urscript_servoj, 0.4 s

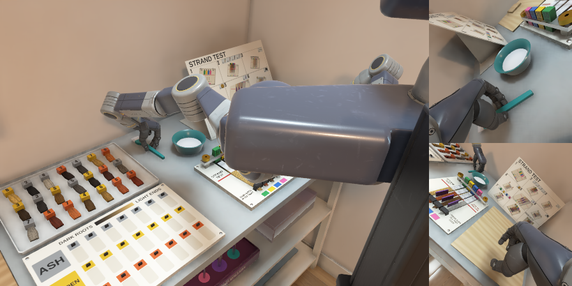R joints -34 63 44 68 -7 -101 -62, 589 -12 147, -1 0 -100, 47 88 0, 21, tips 15 22 125, 15 72 126, 6 43 74, -10 40 66, -21 39 59. L joints 39 81 114 27 -68 -76 -111, 531 583 16, 7 6 -100, -83 55 -2, 10, tips 14 -32 124, 24 -56 126, 7 -58 125, -11 -43 56, -22 -42 51. Torso joints 542. Base. Camera -406 243 692, 82 10 -56, 14 -99 3
servoj([-0.5886, 1.1045, 0.7683, 1.1853, -0.1295, -1.7599, -1.0802]) # right
rq_move(200) # right
set_thumb([0.015, 0.022, 0.125]) # right
set_index([0.015, 0.072, 0.126]) # right
set_middle([0.006, 0.043, 0.074]) # right
set_ring([-0.010, 0.040, 0.066]) # right
set_little([-0.021, 0.039, 0.059]) # right
servoj([0.6749, 1.4179, 1.9968, 0.4704, -1.1876, -1.3350, -1.9407]) # left
rq_move(228) # left
set_thumb([0.014, -0.032, 0.124]) # left
set_index([0.024, -0.056, 0.126]) # left
set_middle([0.007, -0.058, 0.125]) # left
set_ring([-0.011, -0.043, 0.056]) # left
set_little([-0.022, -0.042, 0.051]) # left
set_torso([0.542])
set_base([0.000, 0.000, 0.0000])

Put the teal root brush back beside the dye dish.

servoj([-0.5887, 1.1043, 0.7685, 1.1866, -0.1293, -1.7610, -1.0805]) # right
set_little([-0.021, 0.039, 0.060]) # right
servoj([0.6675, 1.4280, 1.9947, 0.4904, -1.1854, -1.3460, -1.9470]) # left
rq_move(188) # left
set_thumb([0.014, -0.023, 0.125]) # left
set_index([0.024, -0.067, 0.126]) # left
set_middle([0.007, -0.068, 0.125]) # left
set_ring([-0.010, -0.042, 0.058]) # left
